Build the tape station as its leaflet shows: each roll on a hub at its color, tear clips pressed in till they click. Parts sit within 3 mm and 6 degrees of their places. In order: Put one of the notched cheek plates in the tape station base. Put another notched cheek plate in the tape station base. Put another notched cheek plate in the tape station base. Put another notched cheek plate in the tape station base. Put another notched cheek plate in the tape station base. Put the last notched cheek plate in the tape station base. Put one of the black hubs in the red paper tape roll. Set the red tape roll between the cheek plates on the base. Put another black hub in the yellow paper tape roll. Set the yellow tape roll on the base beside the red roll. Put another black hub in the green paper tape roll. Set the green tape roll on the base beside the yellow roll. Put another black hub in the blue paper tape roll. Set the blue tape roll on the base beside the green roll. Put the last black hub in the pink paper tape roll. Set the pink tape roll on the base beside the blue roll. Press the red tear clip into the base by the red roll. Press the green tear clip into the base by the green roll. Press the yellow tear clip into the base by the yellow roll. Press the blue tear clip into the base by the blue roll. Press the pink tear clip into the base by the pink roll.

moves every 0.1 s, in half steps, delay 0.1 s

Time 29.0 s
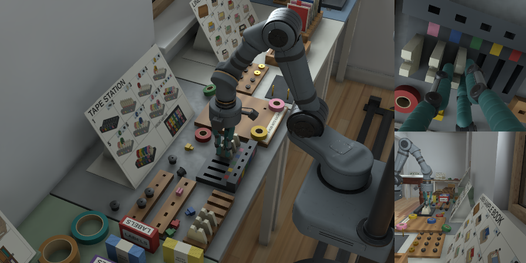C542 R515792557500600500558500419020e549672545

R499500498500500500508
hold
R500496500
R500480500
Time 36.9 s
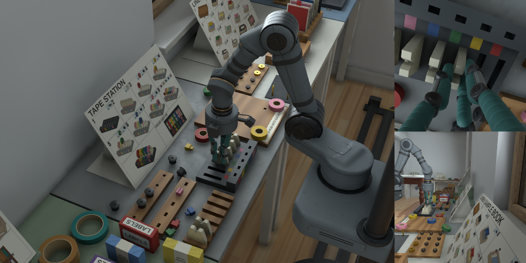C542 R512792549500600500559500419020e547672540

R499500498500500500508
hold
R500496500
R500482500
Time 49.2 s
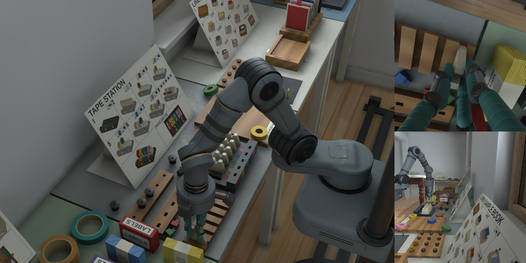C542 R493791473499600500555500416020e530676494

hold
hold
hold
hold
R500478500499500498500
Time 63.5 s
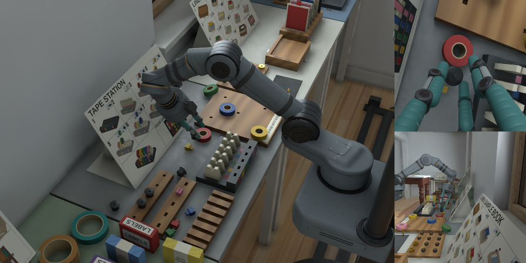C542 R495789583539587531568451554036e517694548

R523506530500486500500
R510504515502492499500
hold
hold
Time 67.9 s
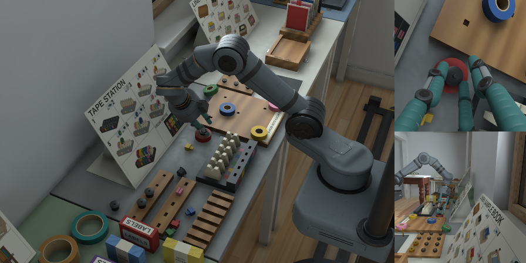C542 R499795589536587535562450560036e518695550

hold
hold
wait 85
R500498500500500500510
R501498502
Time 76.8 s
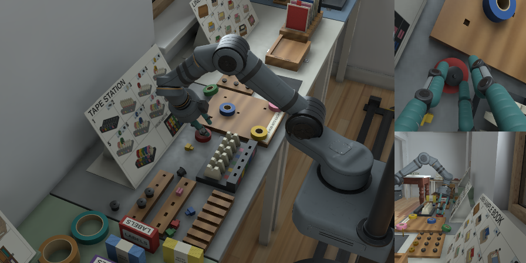C542 R499795589536587535562450560037e518695550

hold
R501498502500500500537
R500490500503500498500
R500484500507498493500
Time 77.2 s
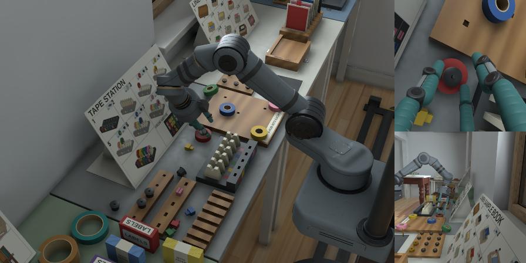C542 R500794589536586536562449560056e518695550

R499488498515496487500
R499494498521494481500
R498498497526492477500
R498498497526492477500
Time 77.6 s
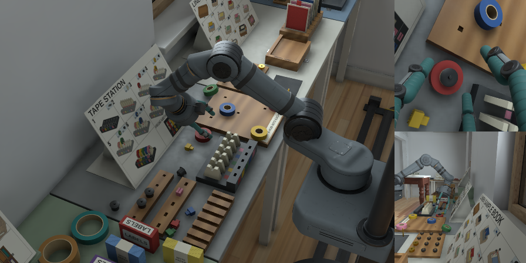C542 R500792588545575549552434554080e511699544

R496496498526492477500
R497496499526492477500
R496496498527492479500
R498496497527492479500
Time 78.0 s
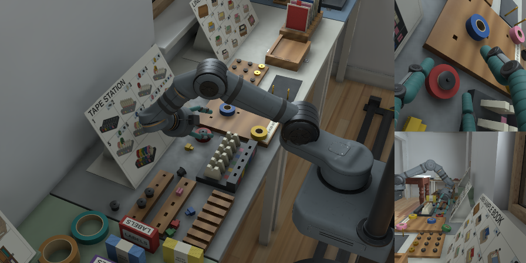C542 R499791588553556564537417542080e502709536

R497496495526492477500
R497498495524492478500
R498502497519494485500
R499504498512496489500
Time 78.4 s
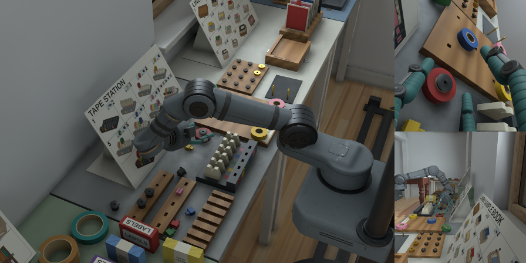C542 R498791587556535575522407528080e495720530

R501504502507498493500
hold
hold
hold
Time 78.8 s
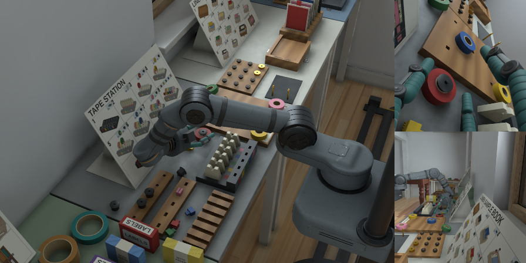C542 R498792587556531576518405525080e494723529

R500506500
R500514500498498501500
R500518500
R500518500
R500518500
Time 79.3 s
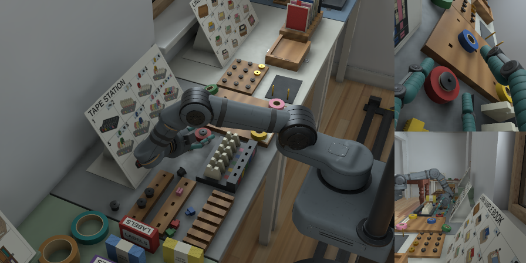C542 R498795587556532577519405526080e493725529

R499516498
hold
R500502500
R500502500500500500479
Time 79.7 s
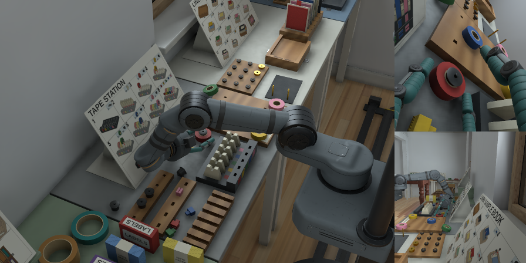C542 R498797587556532577519405526080e493727529

hold
hold
hold
hold
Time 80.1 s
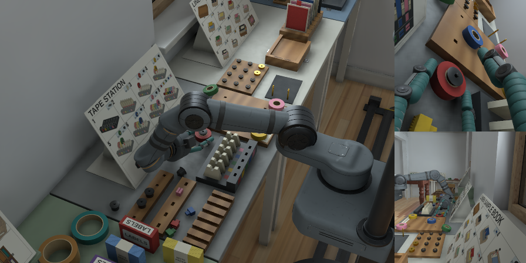C542 R498797587556532577519405526068e493727528

hold
hold
hold
hold
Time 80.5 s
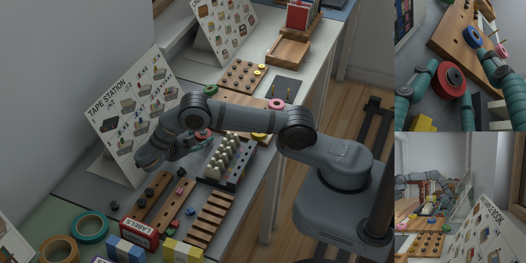C542 R498797587556532577519405526067e493727528

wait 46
R500496500
R501476502
R501456502501502502500
R503450505497506509500
R506456508493510517500
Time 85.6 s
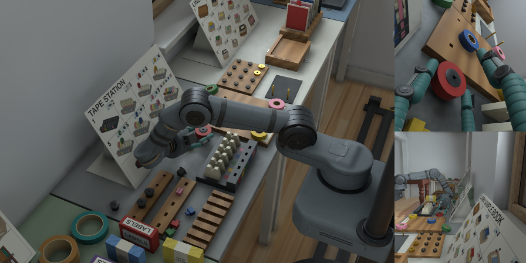C542 R498791587556533576521406526067e495719529

R508474511490514524500
R511494512488516528500
R509504513486516529500
R508504511486518529500
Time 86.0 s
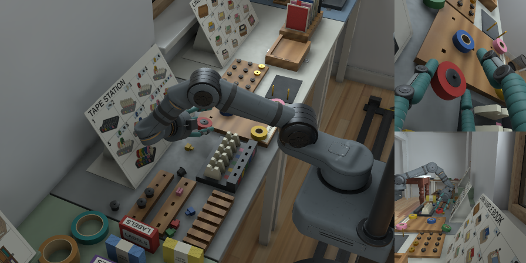C542 R500787590555550567541414530067e502708536

R508502511486518529500
R509502513487516531500e547462540
R509502513487516531500
R509502513486516529500
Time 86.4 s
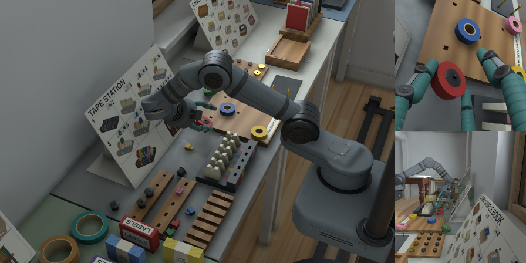C542 R502787592549568555563429532067e512699545

R505504511486516529500
R505504511486516529500
R508502511486516529500
R509500513487516531500
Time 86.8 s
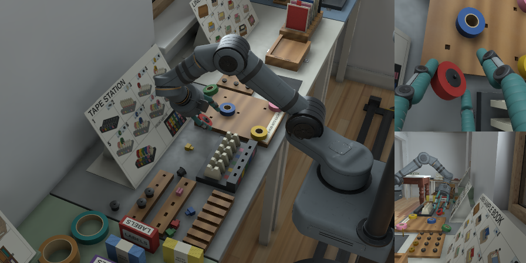C542 R503788595538583541580448529067e522692552

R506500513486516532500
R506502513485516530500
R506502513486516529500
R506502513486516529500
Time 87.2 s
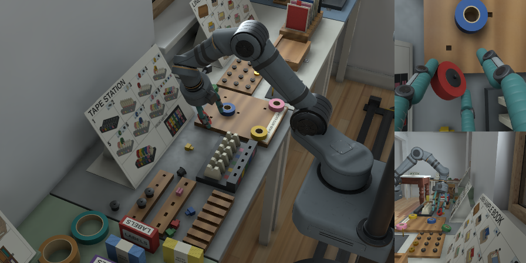C542 R505789598522593528593471522067e535686559

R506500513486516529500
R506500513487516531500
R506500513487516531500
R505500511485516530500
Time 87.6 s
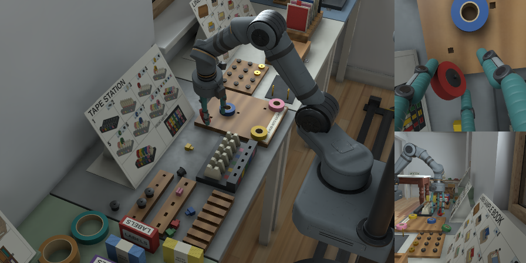C542 R506789601503598518599495512067e547682564

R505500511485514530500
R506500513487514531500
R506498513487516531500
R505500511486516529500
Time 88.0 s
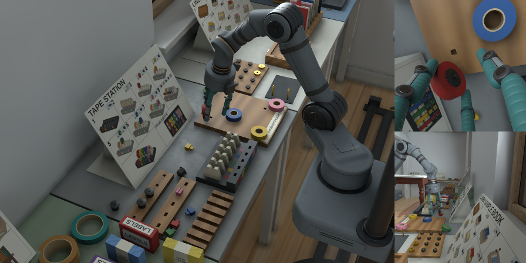C542 R507789604479597508598521497067e559680569

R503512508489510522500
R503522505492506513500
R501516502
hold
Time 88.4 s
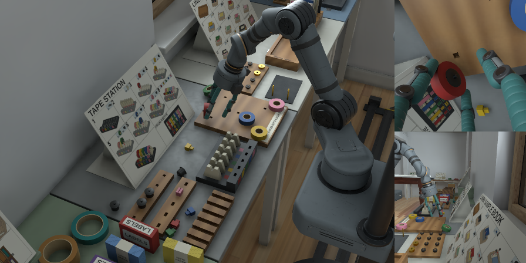C542 R508791606469595504594532490067e563682573

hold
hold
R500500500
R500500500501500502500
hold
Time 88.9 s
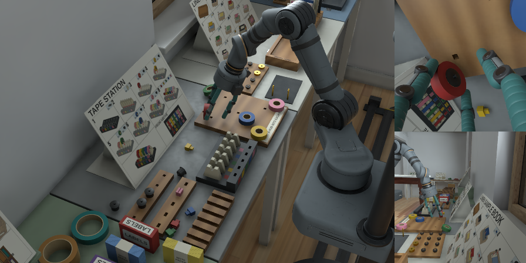C542 R508792606468595504594532490067e564682573

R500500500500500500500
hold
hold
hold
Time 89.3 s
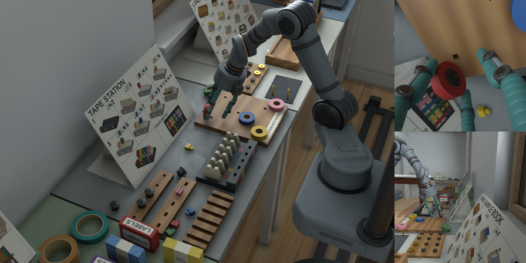C542 R508792606468595504594532490067e564682573

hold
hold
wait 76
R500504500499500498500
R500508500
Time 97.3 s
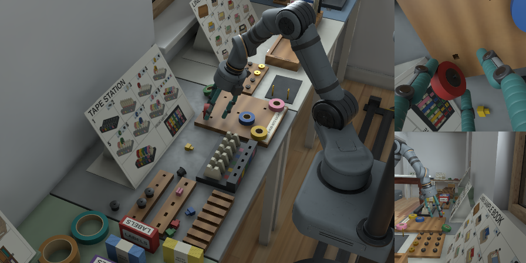C542 R508792605469595504594531490067e563682573

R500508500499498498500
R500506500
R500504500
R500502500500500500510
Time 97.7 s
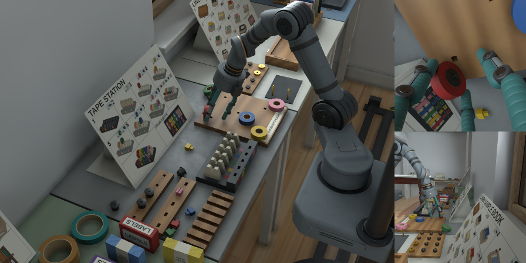C542 R508793606469595503595531491067e562683574

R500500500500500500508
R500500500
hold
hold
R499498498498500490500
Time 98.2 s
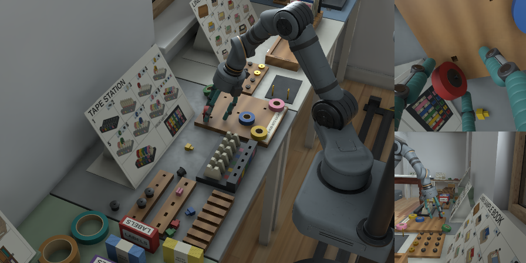C542 R508793606469595503595531491075e562683574

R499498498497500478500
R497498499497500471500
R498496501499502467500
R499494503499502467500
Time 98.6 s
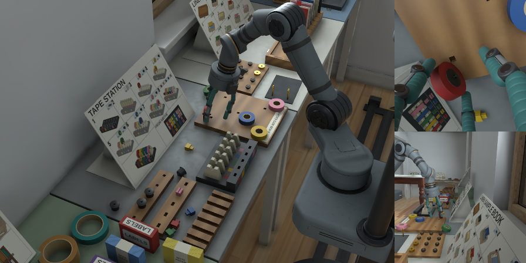C542 R507793605489599500599511490075e552685574

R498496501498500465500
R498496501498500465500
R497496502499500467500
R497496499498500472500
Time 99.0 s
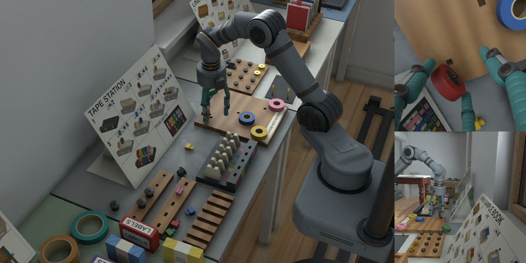C542 R507792605511599498599489490075e539692574

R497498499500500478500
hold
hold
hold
